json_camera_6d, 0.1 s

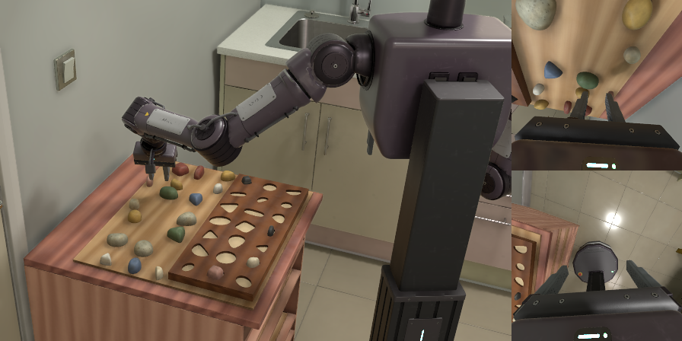R 378 -58 1976, -5 86 51, 99 -1 11, 110. L -271 14 1982, -1 60 80, -100 -8 5, 32. Base. Camera 1915, 5 -86 -51
{"right": {"position": [0.378, -0.058, 1.976], "rotation": [-0.097, -0.509, 0.855, 0.994, -0.006, 0.109], "gripper": 0.110}, "left": {"position": [-0.271, 0.014, 1.982], "rotation": [-0.094, 0.797, -0.597, -0.996, -0.080, 0.050], "gripper": 0.032}, "base": [0.000, 0.000, 0.000]}

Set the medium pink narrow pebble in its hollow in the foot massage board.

{"right": {"position": [0.378, -0.058, 1.975], "rotation": [-0.097, -0.508, 0.856, 0.994, -0.005, 0.110], "gripper": 0.110}, "left": {"position": [-0.294, -0.012, 2.022], "rotation": [-0.040, 0.815, -0.579, -0.999, -0.052, -0.004], "gripper": 0.032}, "base": [0.000, 0.000, 0.000]}
